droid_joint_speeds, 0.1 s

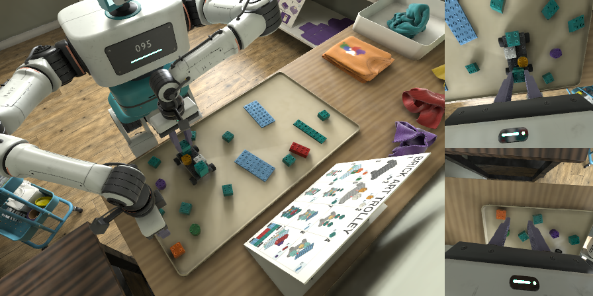R joints 107 34 -111 81 -74 82 -46, 537 -208 94, -1 0 -100, -100 2 1, 48. L joints 109 8 -103 106 106 -75 98, 344 -27 91, 0 0 -100, 7 -100 0, 30. Torso joints 259. Base. Camera 804 -149 761, -47 27 -84, 56 83 -5

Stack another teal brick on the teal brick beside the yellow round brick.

[0.00, 0.00, 0.00, 0.00, 0.00, 0.00, -0.01, 0.62, 0.00, -0.01, 0.00, -0.01, 0.00, 0.00, 0.00, 0.84, 0.000, 0.000, 0.000, 0.00]
